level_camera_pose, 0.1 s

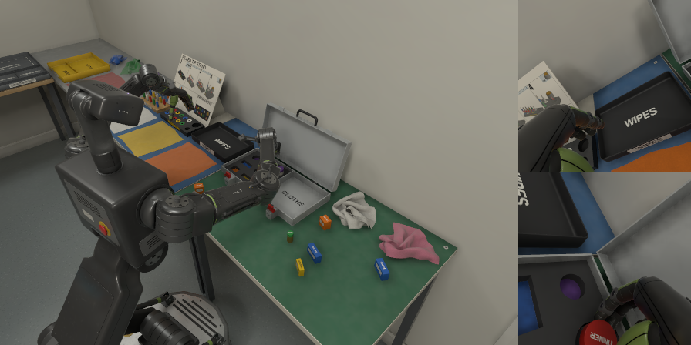R 17 898 1218, 1 100 -1, 16 0 99, 38, tips 15 15 125, 24 69 125, 6 68 125, -10 43 56, -22 42 51. L -344 690 1298, 0 100 0, -61 0 -79, 96, tips 15 12 123, 21 -106 124, 4 -106 125, -13 -107 122, -28 -104 102. Base. Camera 937, -1 62 79, 100 2 0
R504724554501600499516500599038t500500500i500500500m500500500r500500500l500500500 L414673574500600500439500421096t500500500i500500500m500500500r500500500l500500500 B500500500

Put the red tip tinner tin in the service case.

R504725554501600500516500599023t500510499i499495499m500495498l501500500
